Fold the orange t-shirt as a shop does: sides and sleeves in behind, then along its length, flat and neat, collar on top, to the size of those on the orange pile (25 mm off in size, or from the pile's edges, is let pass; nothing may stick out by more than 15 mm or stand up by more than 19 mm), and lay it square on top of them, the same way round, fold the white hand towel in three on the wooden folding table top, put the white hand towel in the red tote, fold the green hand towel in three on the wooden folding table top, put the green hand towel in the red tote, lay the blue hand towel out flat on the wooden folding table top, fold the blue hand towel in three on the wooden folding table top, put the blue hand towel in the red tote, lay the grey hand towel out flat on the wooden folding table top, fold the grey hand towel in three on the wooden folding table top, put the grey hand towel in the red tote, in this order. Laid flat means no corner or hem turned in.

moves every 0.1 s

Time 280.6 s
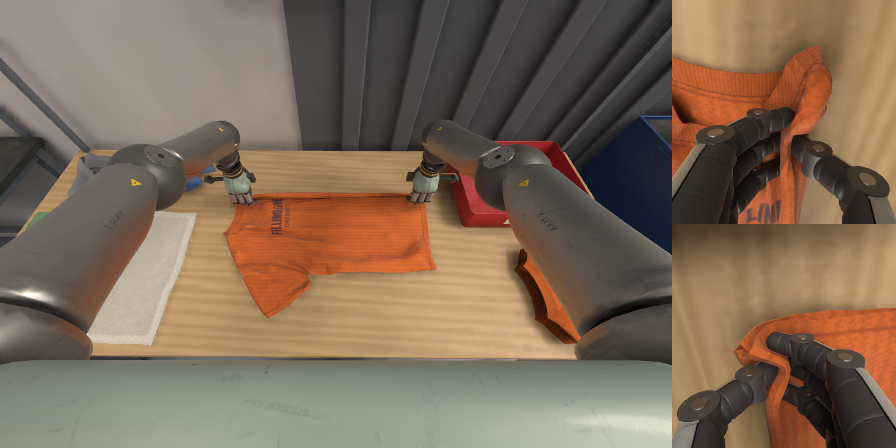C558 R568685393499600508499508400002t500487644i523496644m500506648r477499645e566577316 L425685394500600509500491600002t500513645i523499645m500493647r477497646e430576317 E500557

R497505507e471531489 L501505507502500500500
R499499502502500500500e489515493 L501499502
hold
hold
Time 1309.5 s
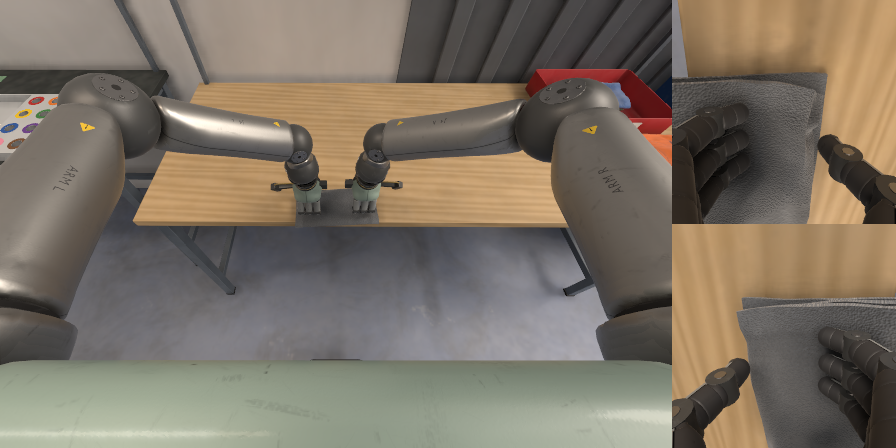C558 R521667380499593537501537407056t500463645i523535647m500536646r477536647e572555321 L481666380500593536500464593055t500537645i523464646m500464646r477465647e431554322 E500557

R500501486500502500500i500503500m500501501 L500500487500501500500
R500500488 L500500488m500499501
R500500489 L500500490
R501500491i500503500 L500500492
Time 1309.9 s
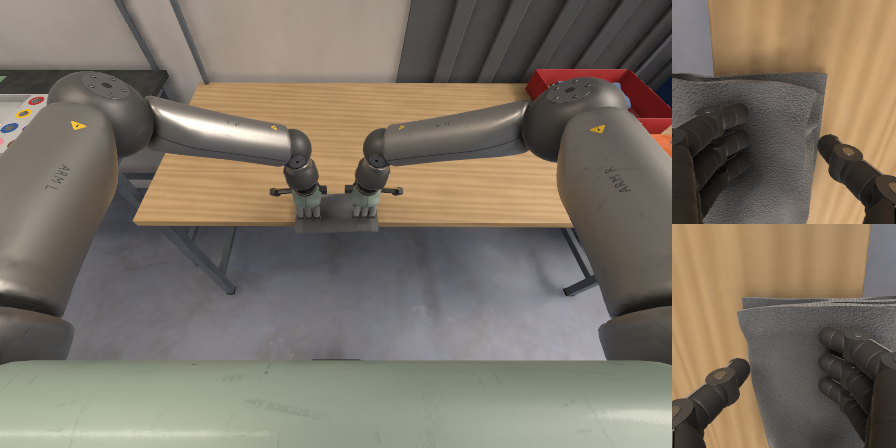C558 R521667376500593537500537407055t500463645i523536647m500536647r477536647e574555320 L481666376500593536500464593055t500537645i523464646m500464647r477464646e428553321 E500557

R501501493 L500500494500501500500
R500500495 L500500496
R500500496 L500500497
Rm500502500 Li500498501
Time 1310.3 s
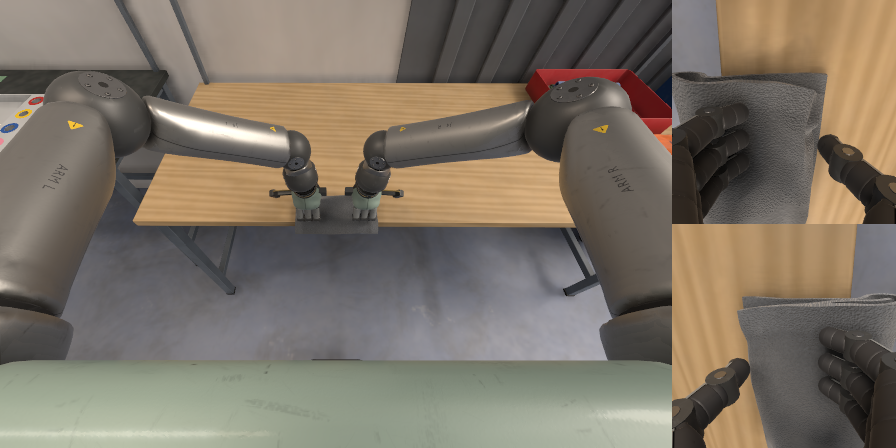C558 R521667374500593536499536407056t500463645i523536647m500536647r477536647e574554320 L481666374500593536501464593055t500537645i523464647m500464647r477464646e428553321 E500557

Rr500502500 L500500498
hold
Ri500502500 Lm500499500r500498501
R500496498 L500497498501500500500
R500489497502501499500m500501499 L500490496502500500500i500498500
R500484496505501499500 L500484494505500500500i500499500r500499500
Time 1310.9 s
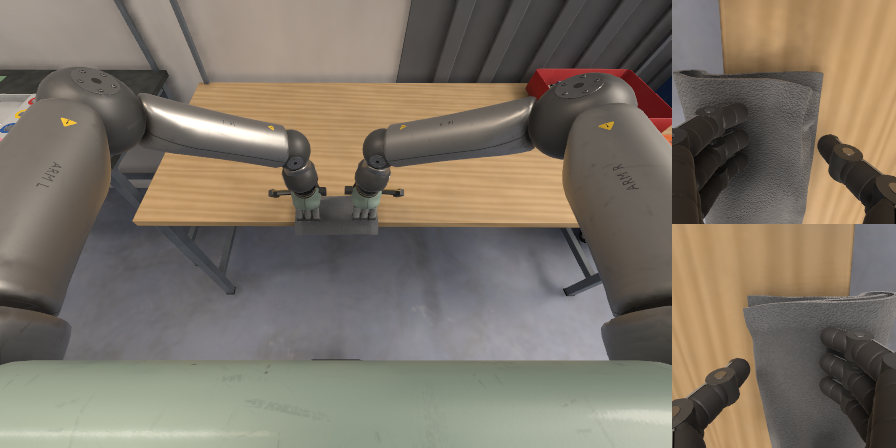C558 R521665373500593537499537407056t500463645i523537646m500537647r477537647e575553320 L481665374500593537501463593055t500537645i523463647m500464647r477463647e427552321 E500557

R500482494508501500500i500499500m500499500r500499500 L500482493509500499500
R500484493511500500500 L499485492512500499500i500501500m500501500r500501499
R500487493514500499500 L499488492514500500500
R500490492515500500500 L500489493515500500500
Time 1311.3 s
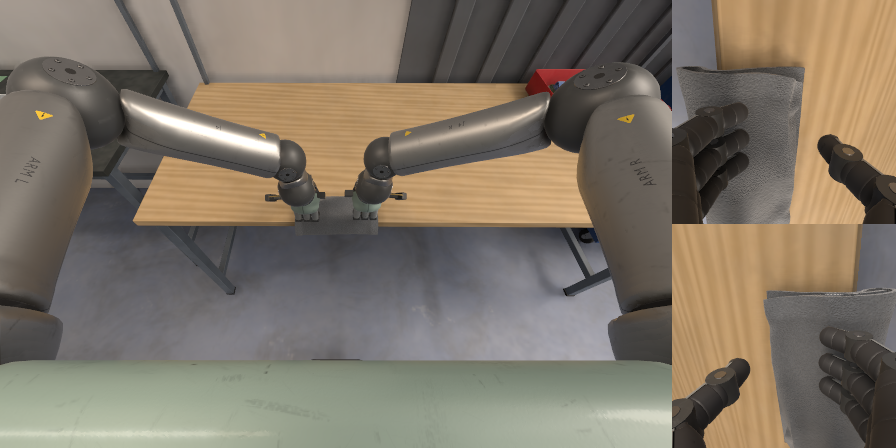C558 R521657371501584554499554416056t500463645i523536646m500536647r477536647e578550320 L481658371501584554501446584055t500537645i523463647m500464647r477464646e422549321 E500557

R500492492516500500500 L500491492515499500500e495509498
R501493491516500500500 L500493491516499500500e494515499
R500495490516500500500 L500495491516500500500e498514499
R500496490515500500500e501516498 L500497490516500500500
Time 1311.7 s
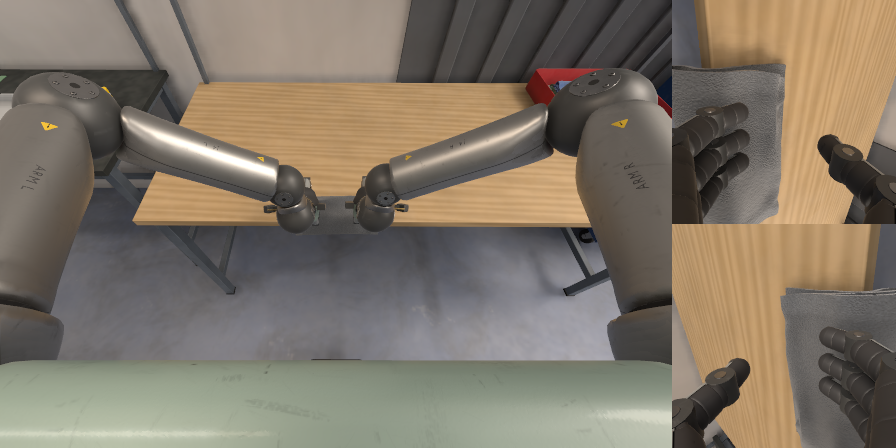C558 R521654368501569572499572431056t500463645i523536646m500536647r477536647e579552320 L480654368501569573500427569055t500537645i523464647m500464647r477464646e420553320 E500557

R500498488515500499500e501522498 L500498488516500500500
R501500487516501499500 L500500487515500500500
R500502486516500500500 L500501486515500500500
R499502484516500500500 L499502484516500500500
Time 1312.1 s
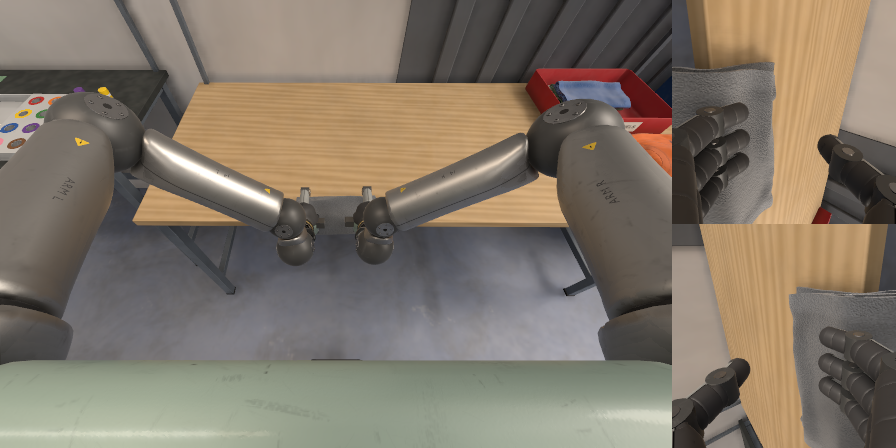C558 R521654363501551586500586449056t500463645i523536646m500536647r477536647e577561319 L480654363501551586500414551055t500537645i523464647m500464647r477464646e423559320 E500557

R499501481516500500500 L500502481516500500500
R500503477514500500500 L500502477514500500500
R500503475512500500500 L500502474512500500500
R500502474508500500500 L500502475508499500500
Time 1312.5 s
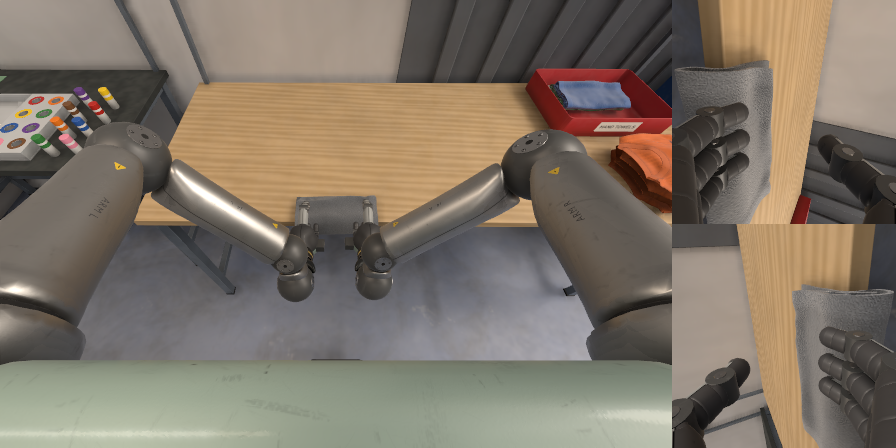C558 R520655353501533594500594467056t500463645i523536646m500536647r477536647e574571318 L480655353501533594500406533055t500537645i523464647m500464647r477464646e428569319 E500557

R500501477 L500502477
R500501483 L500502483501500500500
R500500492 L500501492
hold
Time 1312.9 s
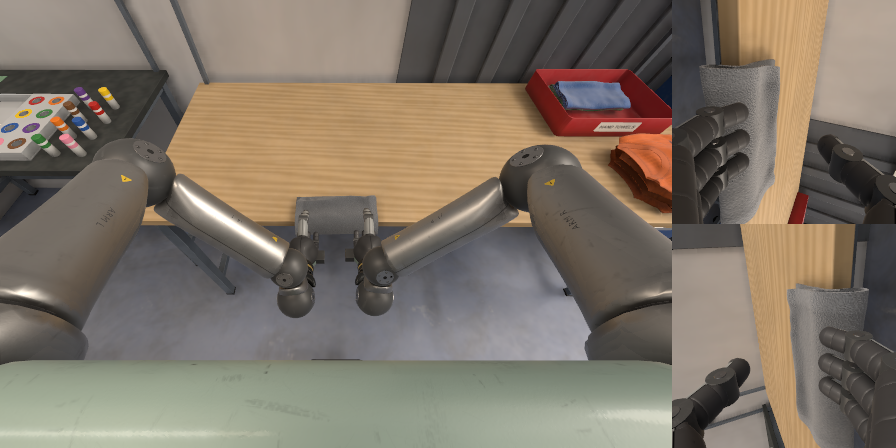C558 R521656348501532595500595468056t500463645i523536646m500536647r477536647e575576316 L480656348501532595500405532055t500537645i523464647m500464647r477464646e427574318 E500557

R500500500
hold
hold
Lt500511500i500506500m500505500r500505500
Lt500510500i500503501m500503501r500503501
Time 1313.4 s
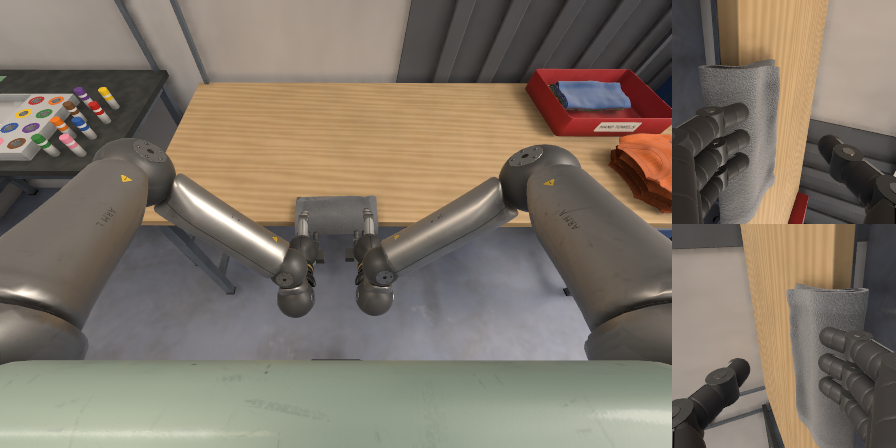C558 R521656348501532595500595468056t500463645i523536646m500536647r477536647e575576316 L480656348501532595500405532055t500537645i523464647m500465647r477464646e427574318 E500557

Lt500505501i500503501m500503501r500503501
Lt500502501i500503501m500503501r500503501
Lt500501501i500503501m500503501r500503501
Lt500502501i500503501m500503501r500503501
Lt500503501i500504501m500503501r500503501
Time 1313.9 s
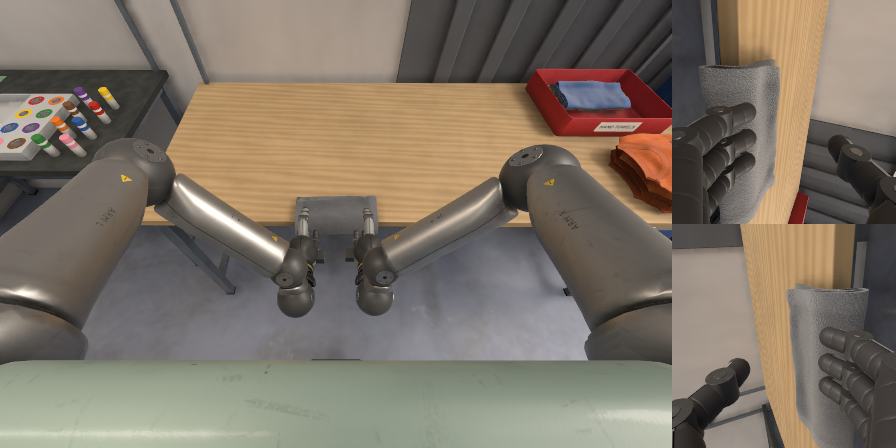C558 R521656348501532595500595468056t500463645i523536646m500536647r477536647e575576316 L480656348501532595500405532058t500546646i523469649m500470648r477469648e427574318 E500557

Li500505500m500504500r500503501
Lt500503501i500505500m500505500r500504501
Lt500503501i500505500m500505500r500504500
Lt500503501i500505500m500505500r500505500
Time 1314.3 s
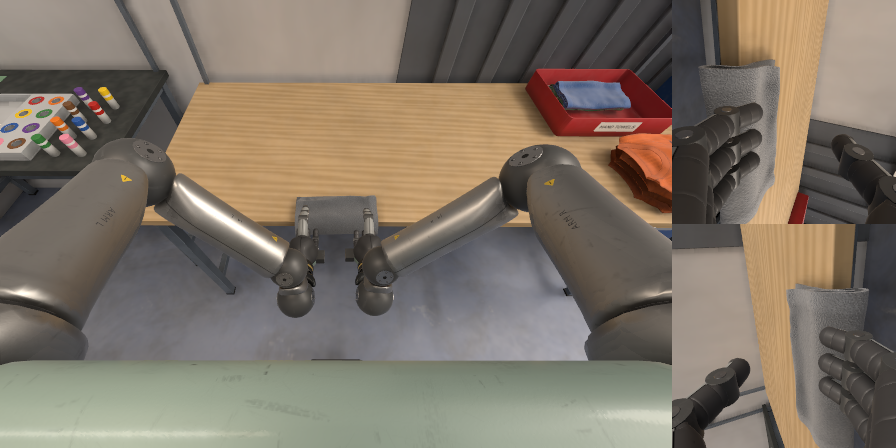C558 R521656348501532595500595468056t500463645i523536646m500536647r477536647e575576316 L480656348501532595500405532057t500549647i523475649m500475649r477473649e427574318 E500557

Lt500504500i500505499m500505499r500506499
Rt500491500i500495500m500495500r500495500 Lt500504500i500506499m500505499r500505499
Rt500490500i500497501m500497501r500497501 Lt500504500i500505499m500505499r500505499
Rt500494500i500497501m500497501r500497501 Li500505500m500504500r500505500
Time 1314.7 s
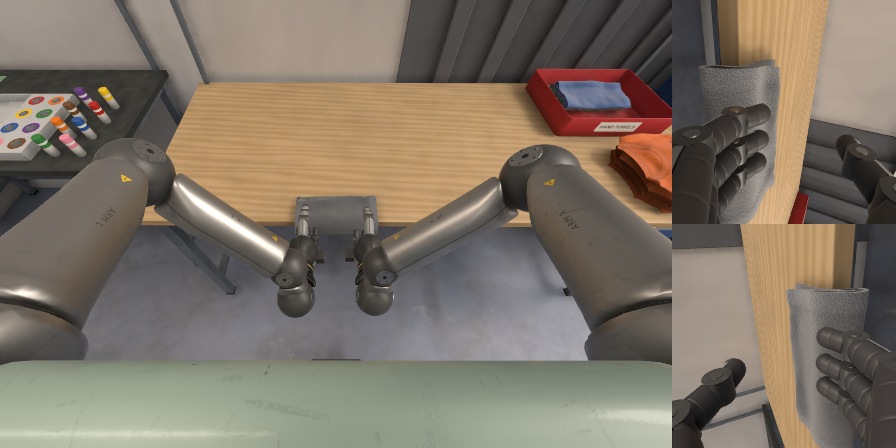C558 R521656348501532595500595468058t500457646i523534647m500533647r477533647e575576316 L480656348501532595500405532055t500553647i523481648m500481648r477479648e427574318 E500557

Rt500496501i500497501m500497501r500497501 Lt500503500i500505499m500504500r500504500
Ri500497501m500497501r500497501 Lt500503500i500505499m500504499r500504499
Rt500498501i500497501m500497501r500497501 Lt500503500i500505499m500505499r500505499
Rt500497501i500497501m500497501r500497501 Lt500503500i500505499m500505499r500505499
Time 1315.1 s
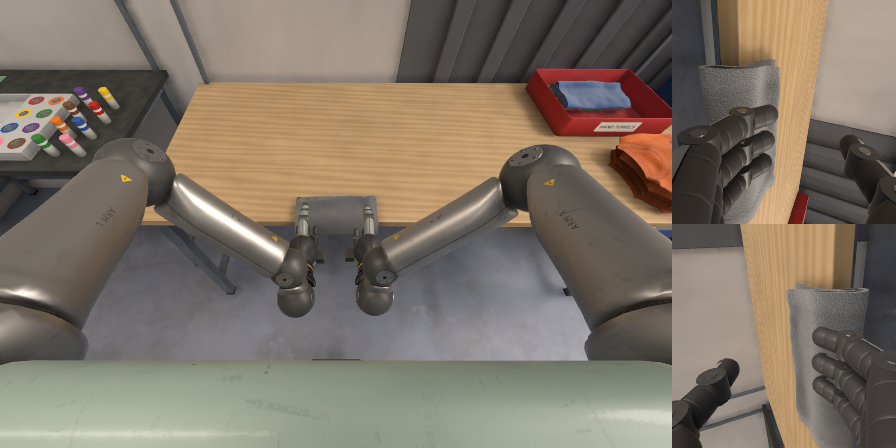C558 R521656348501532595500595468059t500454646i523531648m500531648r477531648e575576316 L480656348501532595500405532054t500556647i523486647m500485647r477484648e427574318 E500557

Ri500497500m500496500r500496500 Lt500503500m500504499
Rt500497500i500496500m500495500r500495500 Lt500503500m500503500r500504500
Rt500497500i500496500m500495500r500495500 Lt500503500m500502500r500503500
Rt500497500i500496500m500495500r500495500 Lt500503500
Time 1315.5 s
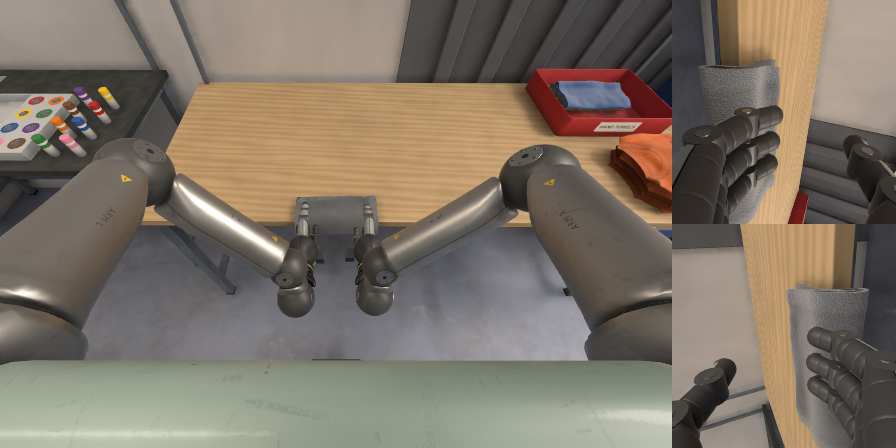C558 R521656348501532595500595468057t500451647i523527648m500525649r477526649e575576316 L480656348501532595500405532052t500559648i523490647m500489647r477489647e427574318 E500557

Ri500496500m500495499r500495499 Lt500503500
Rt500497500i500496500m500495499r500495499 Lt500503500
Ri500496500m500495500r500495500 Lt500503500
R500503499i500496500m500496500r500496500e500507499 L500503499t500503500e500506499
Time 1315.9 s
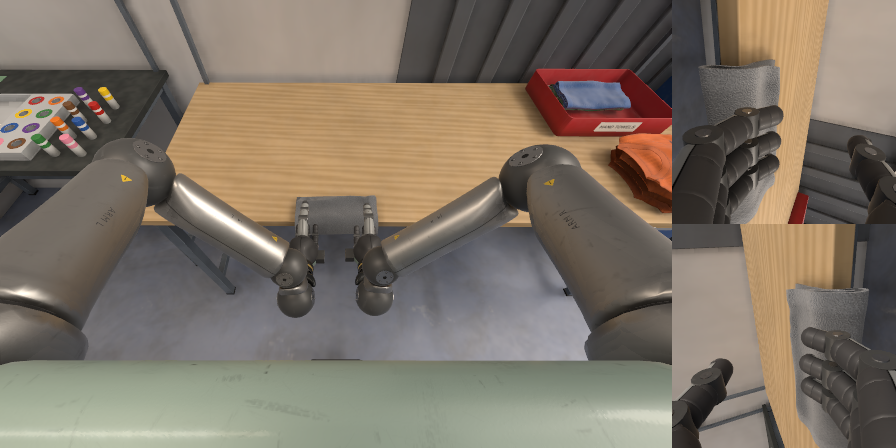C558 R521656348501532595500595468054t500448647i523522648m500520648r477520648e575576316 L480656348501532595500405532056t500563647i523490647m500490647r477490647e427574318 E500557

R500509499t500498501i500495500m500496500r500496500e500513499 L500509499t500504500e500512499
R500516499i500495499m500495499r500495499e499517500 L500516499t500504499e501517500
R500522499t500498500i500495499m500495499r500495499e496519501 L500522499t500504499e504520501
R500525499t500497500i500495499m500495499r500495499e494521501 L500525499t500505499e506521501
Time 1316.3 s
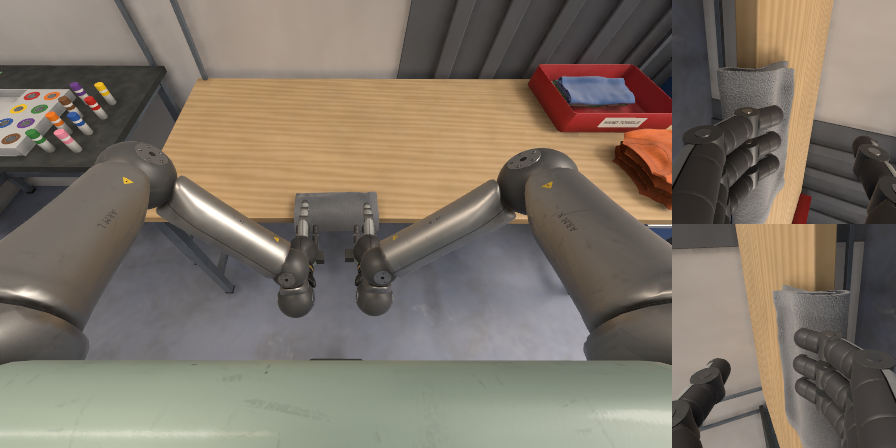C558 R520657348501532595500595468052t500446648i523517648m500515648r477515648e575579316 L480657348501532595500405532059t500567647i523490647m500490647r477490647e427577318 E500557

R500521499t500496500i500495499m500495499r500495499e497519501 L500521499e503519501
R500519499t500497500i500495499e499519501 L500520499t500504499e501520501
R500519499t500497500i500496499e500520501 L500519499t500504499e500520500
R500520499t500497500e499520500 L500520499t500504499e501520500
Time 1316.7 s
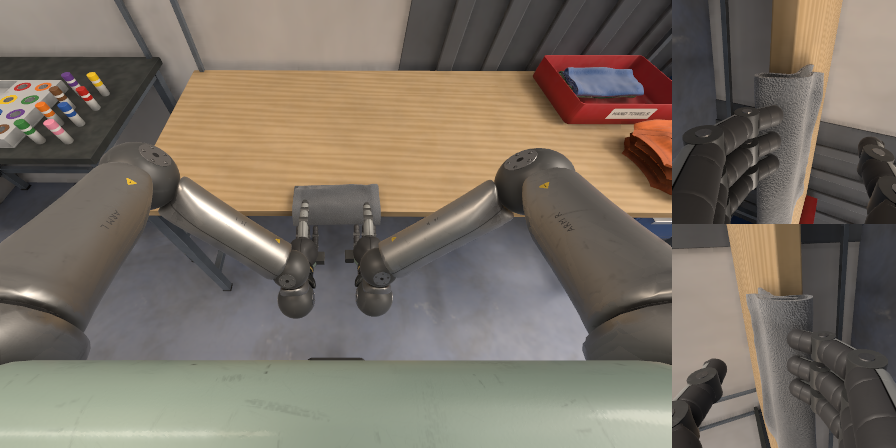C558 R520658348501532595500595468050t500442648i523511647m500510647r477510647e574578316 L480658348501532595500405532065t500572646i523490647m500490647r477490647e428576318 E500557

R500520499t500497500e499519500 L500519499t500504499e501519501
R500520499t500497500i500499500e499520501 L500519499t500505498e501520501
R500520499t500497500e499520500 L500520499t500505498e501520500
R500518499t500497500e499519500 L500519499t500505498e501519500
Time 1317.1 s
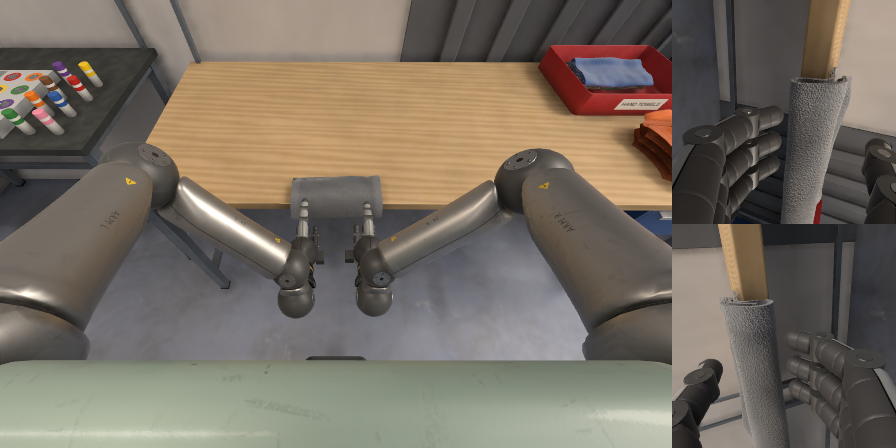C558 R520658348501532595500595468053t500439647i523510646m500510647r477510647e574579316 L480658348501532595500405532069t500577644i523490647m500490647r477490647e428577318 E500557

R500517499t500497500e499518501 L500517499t500505498e501518501
R500514499t500497500e502517501 L500513499t500505497e498516501
R500507499t500496499e504511501 L500507499t500505497e496511501
Rt500496499e502504501
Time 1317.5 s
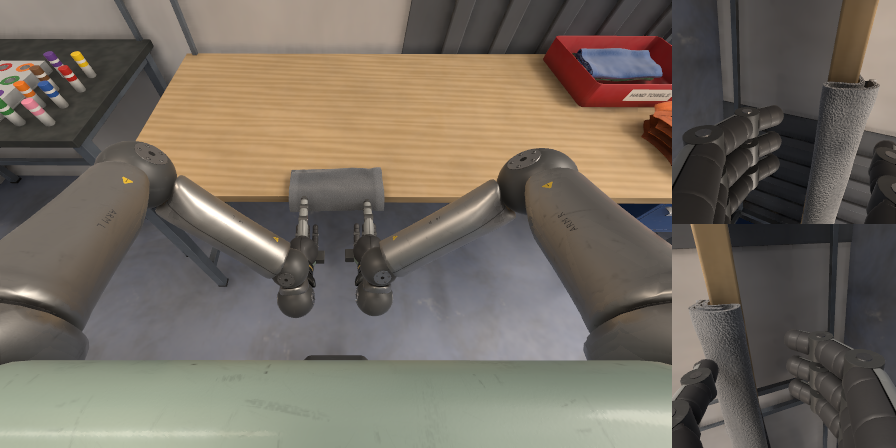C558 R521656348501532595500595468057t500435647i523510646m500510647r477510647e575577316 L480656348501532595500405532076t500583641i523490647m500490647r477490647e427575318 E500557

Rt500496499 Lt500503498
hold
Rt500497500
hold
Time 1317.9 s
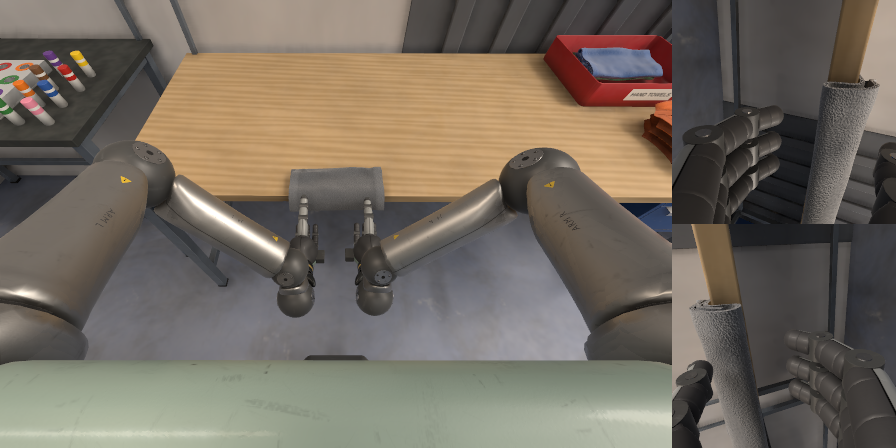C558 R521656348501532595500595468062t500431646i523510646m500510647r477510647e575577316 L480656348501532595500405532079t500586640i523490647m500490647r477490647e426575318 E500557

R500498501t500497499 L500498501t500500501
R500496504501500500500t500496499 L501496504
R500495507t500496499 L501495508
R500495510 L500495511
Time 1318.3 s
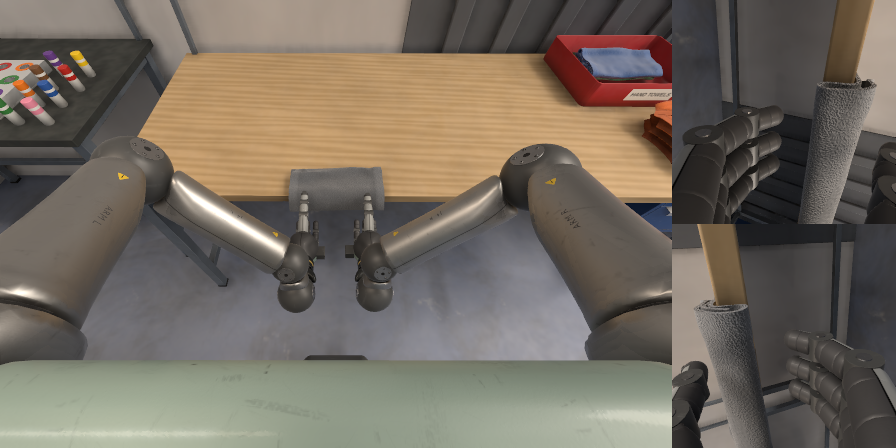C558 R521655350501531595500595469065t500427646i523510646m500510647r477510647e575576316 L480655350501532595500405532079t500586640i523490647m500490647r477490647e426573318 E500557

R500496512t500496499 L500496513
R500498513t500496498 L500498514
R500499514t500495498 L500498514
R500499515t500495498 L500499514
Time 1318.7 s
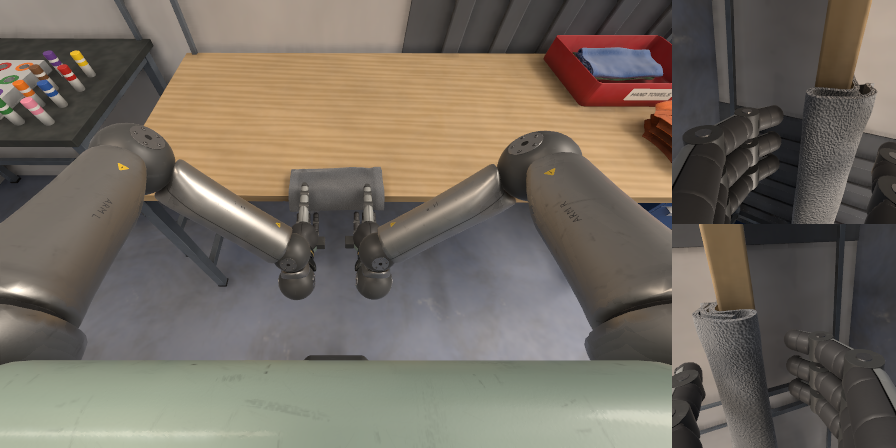C558 R521654357501531595500595469070t500422644i523510646m500510647r477510647e573572318 L480654357501532595500405532078t500586640i523490647m500490647r477490647e429569320 E500557

R500499515t500497499 L500499515
R500499515t500496498 L500499516
R500498515t500495497 L500499514
R500498514 L500499514
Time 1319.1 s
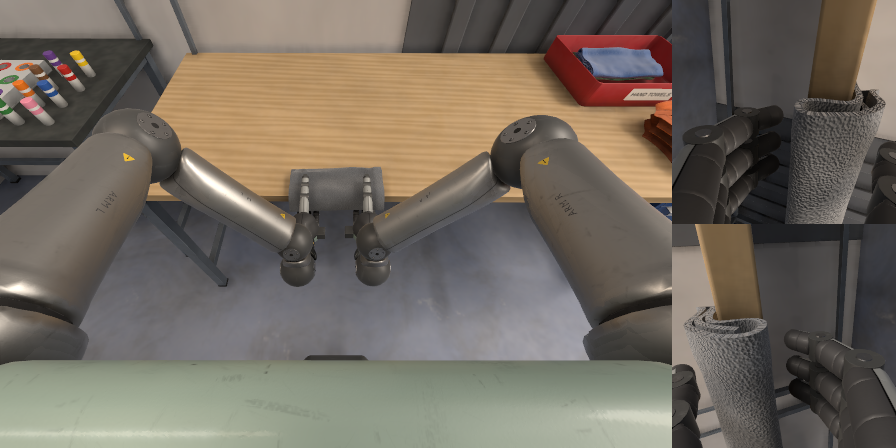C558 R521654363501531595500595469074t500418642i523510646m500510647r477510647e568567320 L480654363501531595500405531078t500586640i523490647m500490647r477490647e433565321 E500557

R500499512 L501499512
R500499510 L501498510
R500499506 L500499506
R500499502
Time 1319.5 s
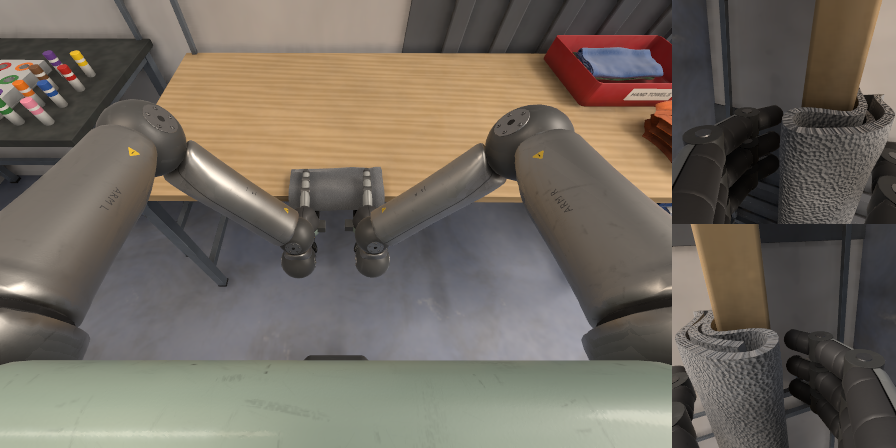C558 R521654368501531595500595469077t500415640i523510646m500510647r477510647e565563321 L481654368501531595500405531078t500586640i523490647m500490647r477490647e436562322 E500557

L500499500
Rt500500501 L500499499
hold
R500500499t500499500 L500501500
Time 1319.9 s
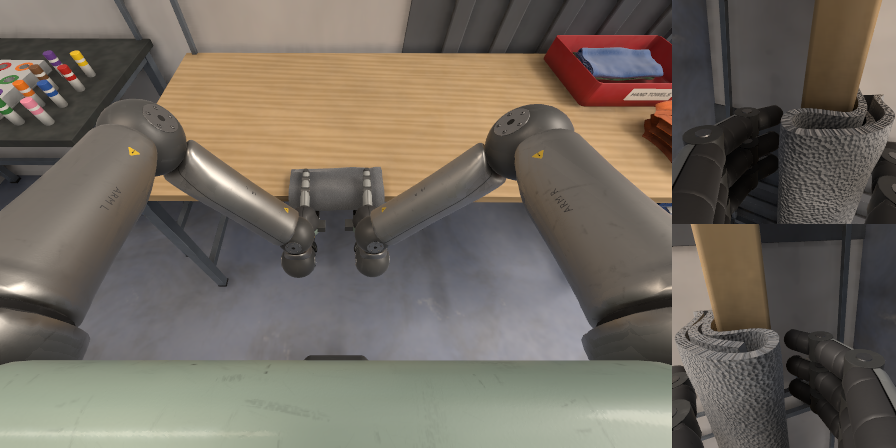C558 R521654368501531595500595469077t500415640i523510646m500510647r477510647e565563321 L481654368501532595500405532078t500586640i523490647m500490647r477490647e436562322 E500557

R500503501 L500503501
R499505502t500499500 L500504502
R499505502500499500500t500501500 L500504502
R500503501t500501500 L500503501
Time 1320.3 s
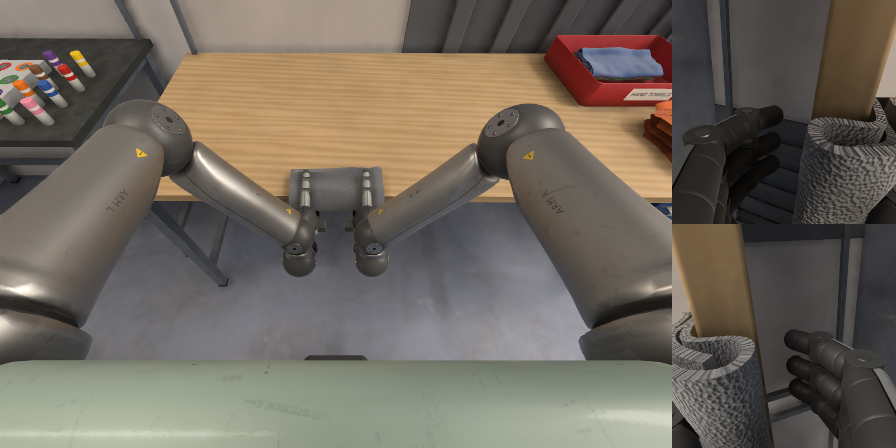C558 R521656369501531595500595469078t500415640i523510646m500510647r477510647e562563321 L481656370501531595500405531078t500586640i523490647m500490647r477490647e438562322 E500557

L500501500
hold
Rt500501501
hold
hold
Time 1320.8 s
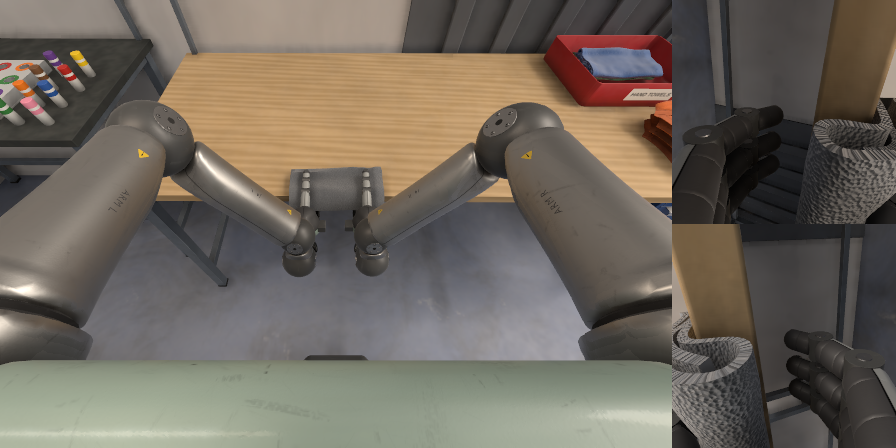C558 R521656369501531595500595469077t500415641i523510646m500510647r477510647e562563321 L481656370501531595500405531079t500586640i523490647m500490647r477490647e438562322 E500557

Rt500498499
hold
Rt500499499
R500500500t500501500 L500500499
Rt500501500
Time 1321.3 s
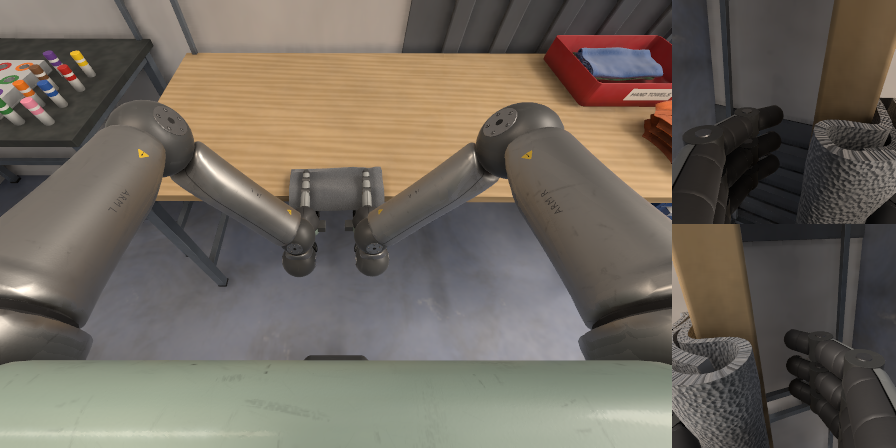C558 R521656369501531595500595469078t500414640i523510646m500510647r477510647e562563321 L481656370501531595500405531079t500586640i523490647m500490647r477490647e438562322 E500557

Rt500499500
Rt500501501 L500500500
R500500499t500501501
Rt500501500 L500500499
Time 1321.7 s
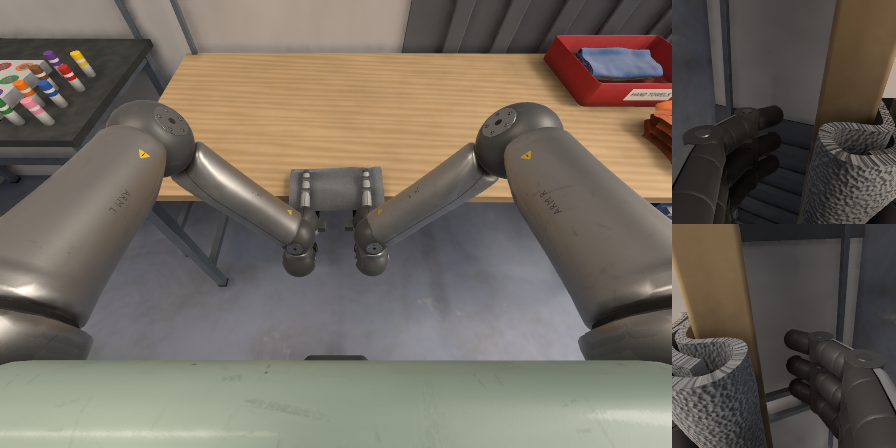C558 R521656370501531595500595469078t500414640i523510646m500510647r477510647e561563321 L481656370501531595500405531079t500586640i523490647m500490647r477490647e438562322 E500557

R500500498 L500500498
R500500496 L500500497
R500499495 L500500495
R500499494t500502501 L500500494
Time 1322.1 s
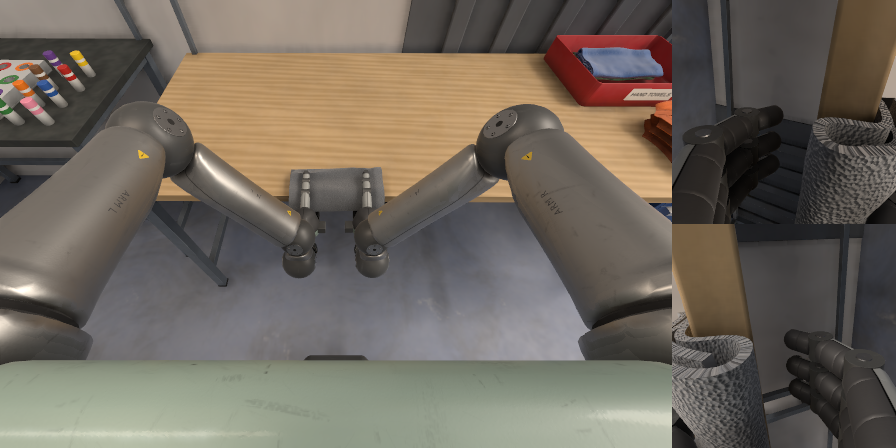C558 R521656368501532595500595468078t500414640i523510646m500510647r477510647e562564321 L480656369501532595500405532079t500586640i523490647m500490647r477490647e438563322 E500557

R499500494t500503502 L500500494
R499500493 L500500494
R500500494 L500499494
R500500495t500500501 L500499494
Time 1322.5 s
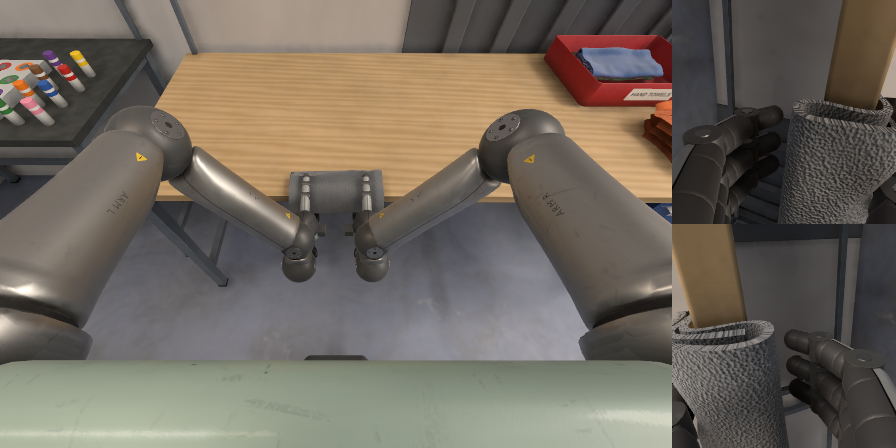C558 R521657366501532595500595468076t500417641i523510646m500510647r477510647e564565320 L480657366501532595500405532079t500586640i523490647m500490647r477490647e436564321 E500557

R500499496t500499500 L500500496
Rt500497499
R500500498t500499499
hold
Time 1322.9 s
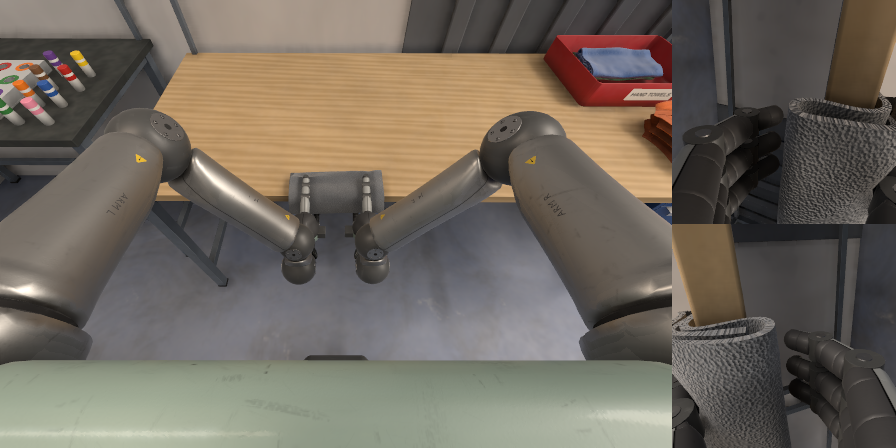C558 R521657365501531595500595469078t500415640i523510646m500510647r477510647e564566320 L480657366501532595500405532079t500586640i523490647m500490647r477490647e436565321 E500557

hold
Rt500499499 L500499498
hold
Rt500500501
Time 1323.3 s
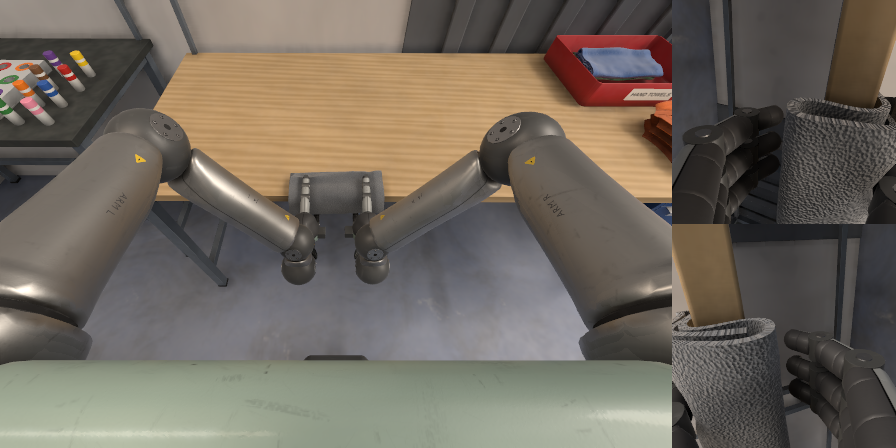C558 R521657365501531595500595468078t500414640i523510646m500510647r477510647e564566320 L480657365501532595500405532079t500586640i523490647m500490647r477490647e436565321 E500557

Rt500501501
Rt500500501
hold
hold
R500497500t500501500 L500498500
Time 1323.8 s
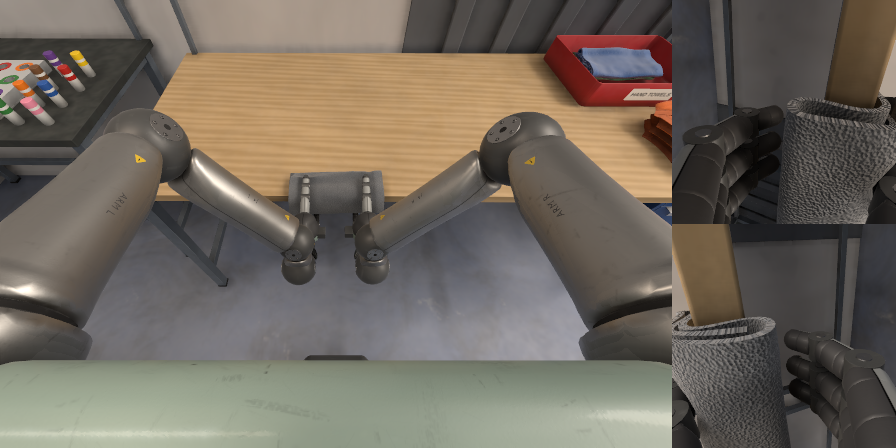C558 R520657365501531595500595469078t500414640i523510646m500510647r477510647e564566320 L480657365501532595500405532079t500586640i523490647m500490647r477490647e436565321 E500557

R500495500t500501500 L500495500
R501493500500501501500t500499500 L500493499
R500492499t500500501 L501492499
R500493498t500499500 L501493498
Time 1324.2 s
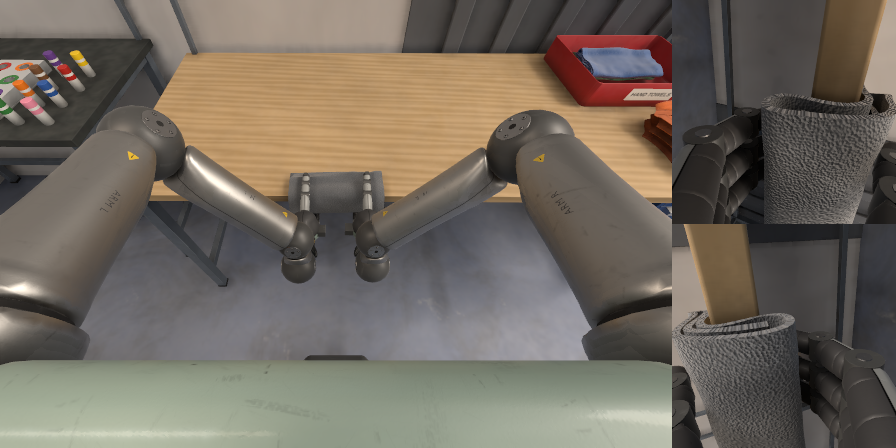C558 R521654365501532595499595468078t500414640i523510646m500510647r477510647e566565320 L481654365501532595500405532079t500586640i523490647m500490647r477490647e434564321 E500557

R501494496t500501500 L500493496
R500494494t500501501 L500494494
R500495492t500501500 L500495492
R500497491t500499500 L500497491
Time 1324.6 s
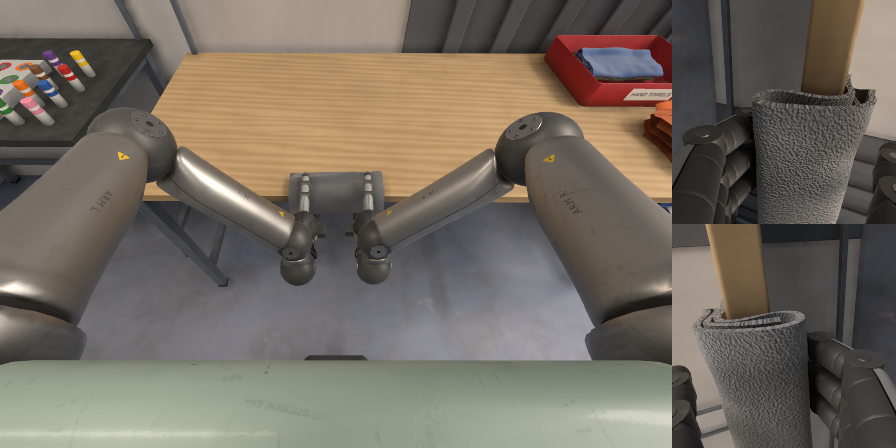C558 R521652363501532595499595468077t500415641i523510646m500510647r477510647e569566320 L481653363501532595500405532079t500586640i523490647m500490647r477490647e431564321 E500557

R500497491 L500497491
R500496491 L500496491
R500495491 L500496490
R500495491 L500495491
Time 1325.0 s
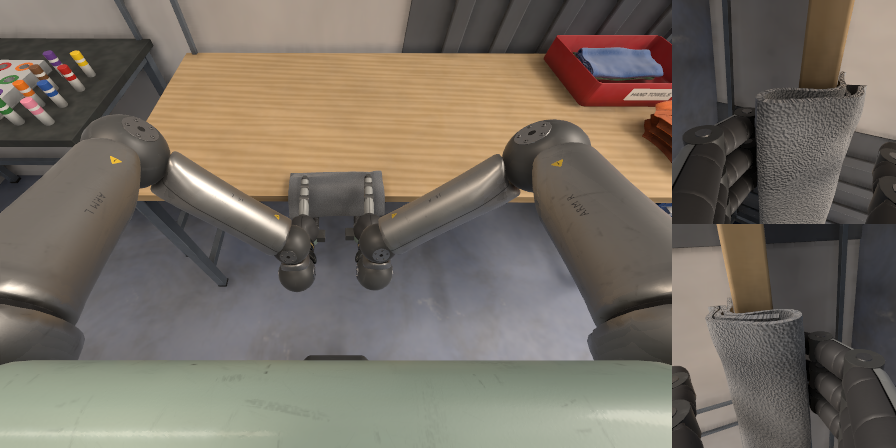C558 R521651359501532595499595468078t500414640i523510646m500510647r477510647e573568319 L480651359501532595500405532078t500586640i523490647m500490647r477490647e428566320 E500557

R500495491 L500494492
R500494492 L500494492
R500494492 L500494492
R500493493 L500493492
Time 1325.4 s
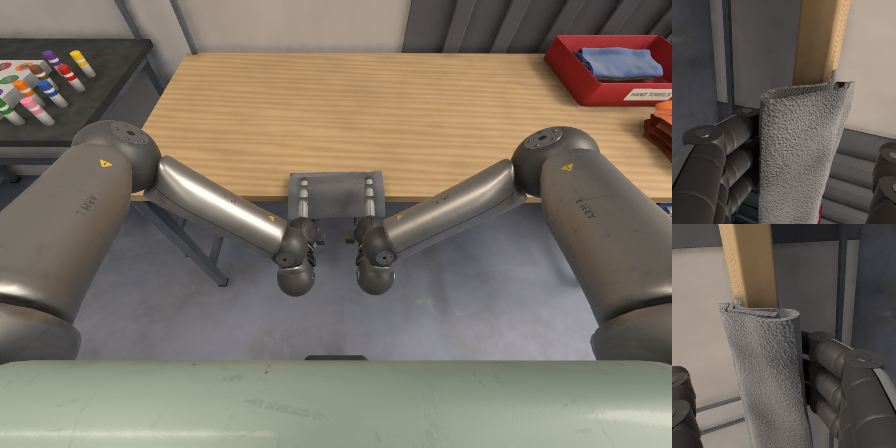C558 R521649356501532595499595468078t500414640i523510646m500510647r477510647e577570318 L480649357501532595500405532078t500586640i523490647m500490647r477490647e424568319 E500557

R500492493 L500492493
R500492494 L500492494
R500492495 L500492495
R500492496 L500492496
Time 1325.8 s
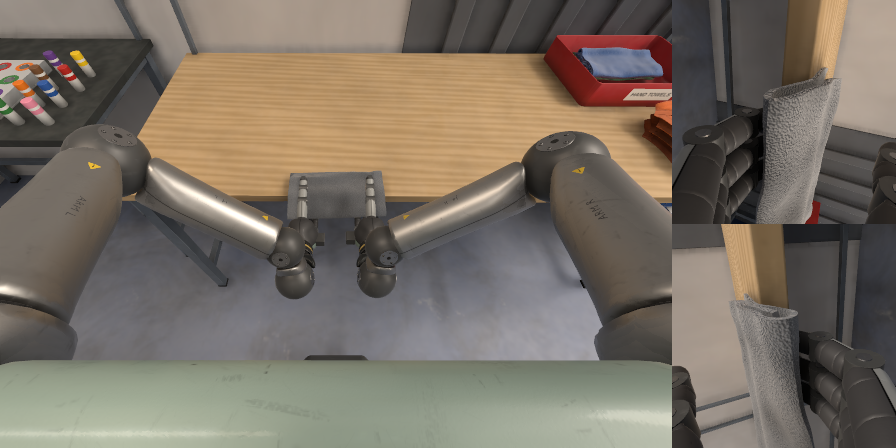C558 R521646354501532595499595468078t500414640i523510646m500510647r477510647e580571317 L480646354501532595500405532078t500586640i523490647m500490647r477490647e421569318 E500557

R500491496 L500492496
R500492497 L500492497
R500493498 L500493497
R500496498
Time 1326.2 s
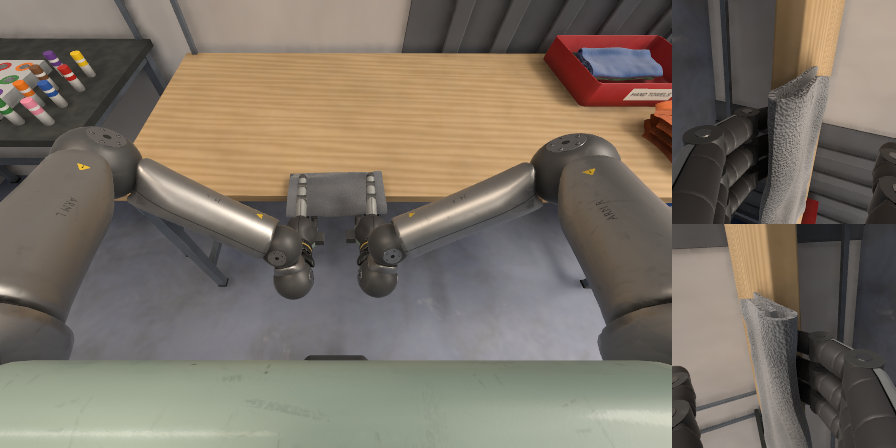C558 R521643353501532595499595468078t500414640i523510646m500510647r477510647e583571316 L480643353501532595500405532078t500586640i523490647m500490647r477490647e418569317 E500557

R500498498 L500498499
hold
hold
Lt500496503m500504499
Lt500502499
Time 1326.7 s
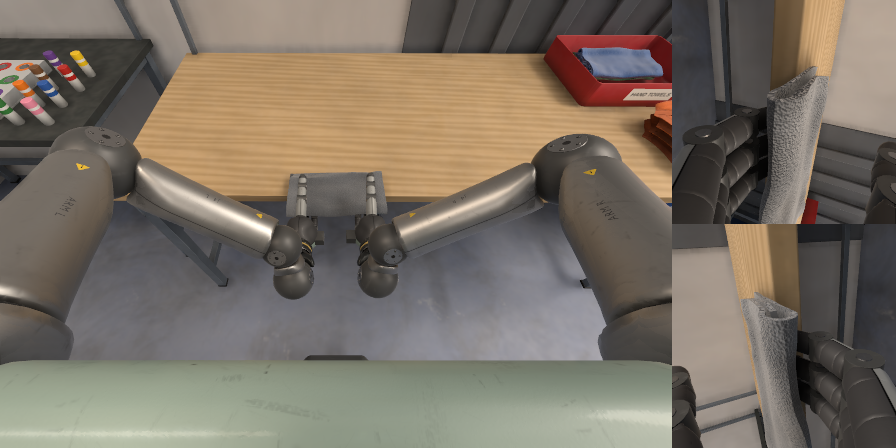C558 R521643353501532595499595468078t500414640i523510647m500510647r477510647e584571316 L480643353501532595500405532077t500585640i523490647m500491647r477490647e418569317 E500557

Lt500497501m500503499
Lt500490505
Lt500489506
Lt500488506
